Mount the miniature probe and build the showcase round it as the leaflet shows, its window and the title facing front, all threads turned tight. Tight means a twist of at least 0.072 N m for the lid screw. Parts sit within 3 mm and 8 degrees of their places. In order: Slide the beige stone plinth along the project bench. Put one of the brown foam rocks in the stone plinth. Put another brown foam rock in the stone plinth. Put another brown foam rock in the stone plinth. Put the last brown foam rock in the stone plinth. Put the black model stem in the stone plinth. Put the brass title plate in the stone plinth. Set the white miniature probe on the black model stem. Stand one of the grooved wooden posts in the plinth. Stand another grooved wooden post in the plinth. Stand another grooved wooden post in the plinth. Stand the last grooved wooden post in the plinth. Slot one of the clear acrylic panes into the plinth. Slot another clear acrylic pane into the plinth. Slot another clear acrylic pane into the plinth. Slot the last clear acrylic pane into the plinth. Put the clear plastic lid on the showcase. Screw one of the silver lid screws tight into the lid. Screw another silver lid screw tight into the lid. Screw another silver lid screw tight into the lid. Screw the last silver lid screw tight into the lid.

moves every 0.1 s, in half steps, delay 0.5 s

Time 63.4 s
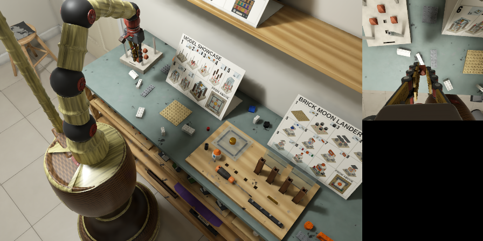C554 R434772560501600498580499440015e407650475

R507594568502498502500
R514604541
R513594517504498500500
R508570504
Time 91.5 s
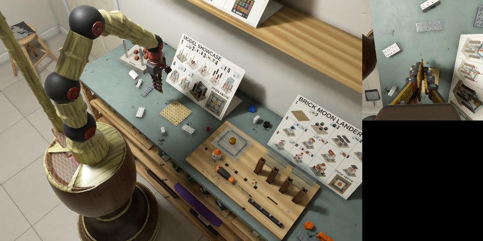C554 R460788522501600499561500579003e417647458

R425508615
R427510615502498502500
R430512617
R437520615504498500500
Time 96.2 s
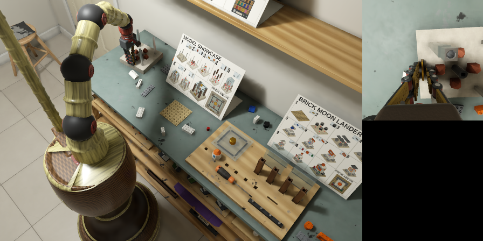C554 R420810589500600499558501581016e406677505

R523456385500510500536
R546472378498518500500
R558478379498524500500
R566482383498528500500
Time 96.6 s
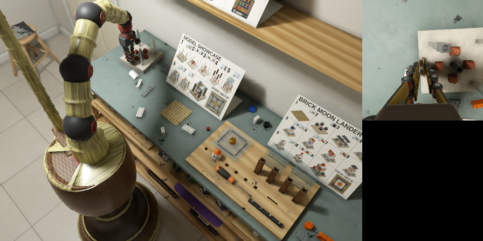C554 R419801585500600500558500581020e404668497

R569486385498530500500
R573486387496534500500
R575488389496534500500
R579488392498536500500
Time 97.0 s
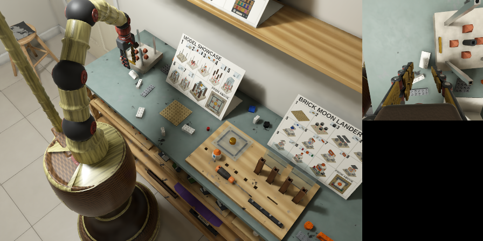C554 R425792563501600501566499575054e406655480

R583488392498536500500
R585488392498538498500
R585490394498538498500
R585492396498538498500
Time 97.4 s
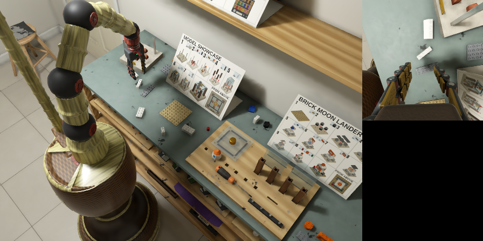C554 R439789539500600501581500559060e411648465

R587492396496538498500
R589490396496540498500
R591490398498540500500
R591492398498540500500
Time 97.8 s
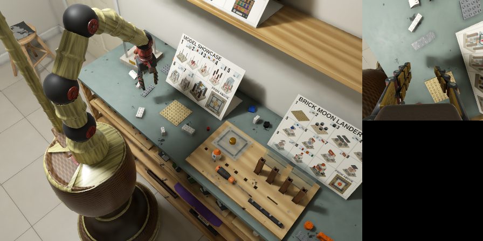C554 R456787518500600501593500536059e414645453

R591494398496538498500
R591494398496538498500
R593494400498538498500
R593494400498538498500
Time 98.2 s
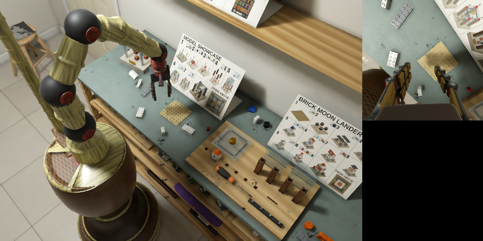C554 R474786497500600501600500509059e419644444

R593496400498538498500
R593496398496536498500
R593498398496534498500
R591500400498532498500
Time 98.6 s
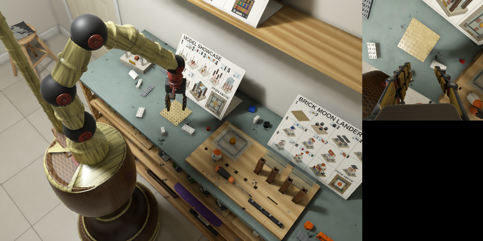C554 R492785476499600501598501481060e426644438

R591506400498532498500
R587512402498530498500
R578522408496526498500
R555534431496520498500
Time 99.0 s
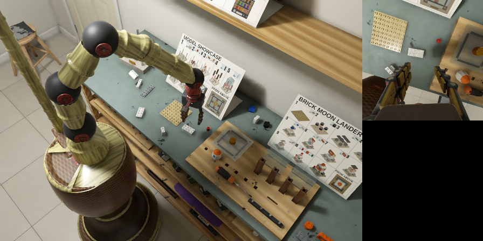C554 R511784456499600501590501457060e436647433

R530540457498516498500
R509534482
R502520494
R498508500498500498500
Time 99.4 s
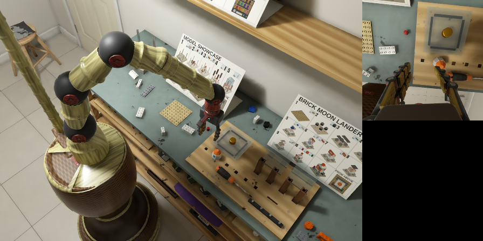C554 R530786436499600501578501438060e449653426

R498500500
hold
hold
hold
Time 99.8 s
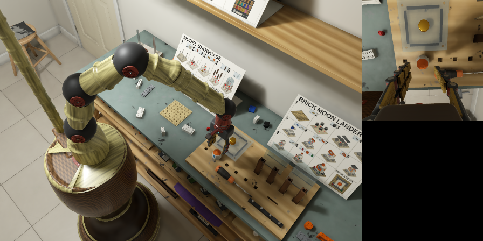C554 R536794428499600500573501431060e455657424

hold
R496498504
hold
hold
hold
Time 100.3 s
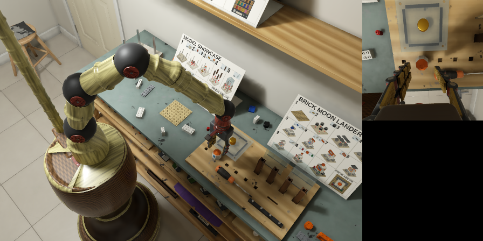C554 R536795428500600500572500431059e455657424

R498516502
R498536502
R496558502
R498562500
R496558500
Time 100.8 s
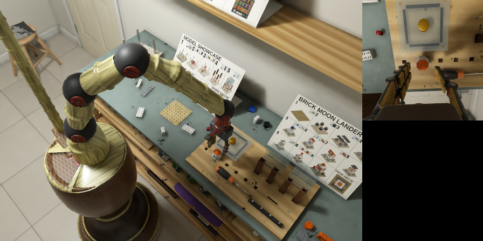C554 R536795428500600500573500431060e455657425

R498540500500500498471
R498520500
hold
R496498500500500500500
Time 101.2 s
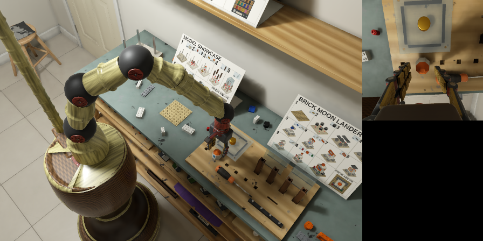C554 R536804429500600500572500431060e461663425

hold
hold
hold
hold
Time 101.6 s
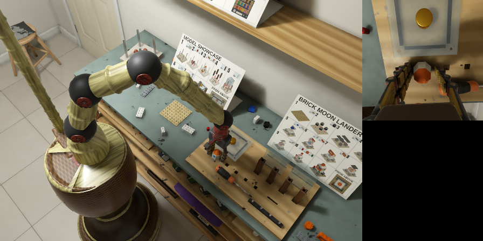C554 R536812428500600500572500431058e464666425

hold
R498478502
R496458506
R489440524
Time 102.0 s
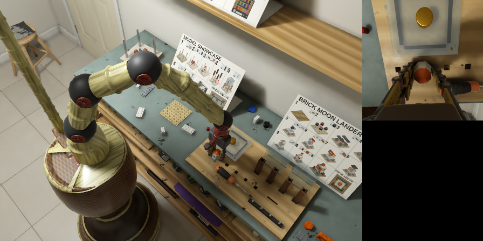C554 R536812428500600500572500431043e464666425

R476434547
R462440580500498500500
R451452608
R444466622500496502500
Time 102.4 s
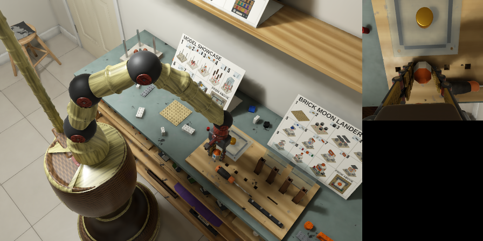C554 R536810429500600500572500431042e462664425

R444470624
R442474621
R440476621502498500500
R438478621502496500500
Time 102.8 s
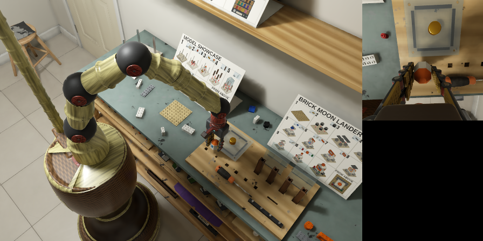C554 R530798441501600499573499432042e452656432

R438478623
R438480623504498502500
R440482621504496502500
R438482621
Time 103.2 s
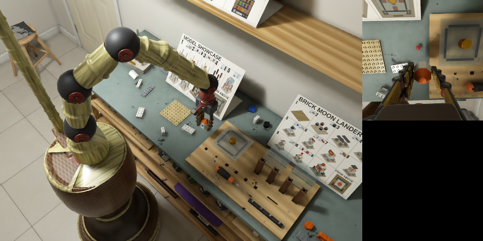C554 R519793466500600499574499433042e444653442

R438484621502498502500
R436484619502496502500
R436486619
R434486619502496500500
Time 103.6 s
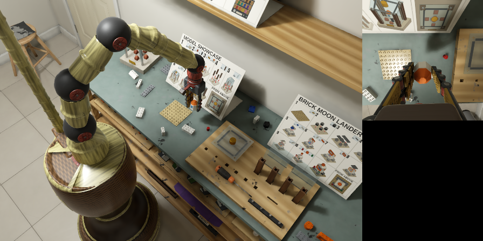C554 R507789492501600499575499434042e437651451

R434486617
R434486617
R432488617502498502500
R430490617502496502500
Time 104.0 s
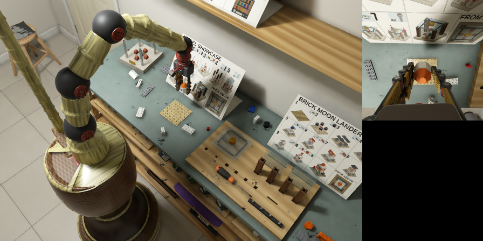C554 R494786518500600499577499436042e432653462

R430490617
R429492613502496500500
R427492613
R423496611504498500500
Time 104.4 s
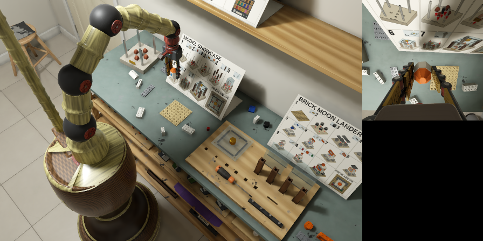C554 R480784543501600499578498437042e428656474

R421496610504498500500
R419500606502496502500
R415506604
R411518596502498500500
